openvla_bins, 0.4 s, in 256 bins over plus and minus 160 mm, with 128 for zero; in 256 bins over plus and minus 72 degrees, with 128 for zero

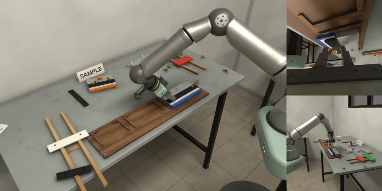R 125 1 1162, 64 39 66, -41 -56 72, 31. Camera 768, 0 -79 -61

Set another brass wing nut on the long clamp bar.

128 129 129 128 128 128 0
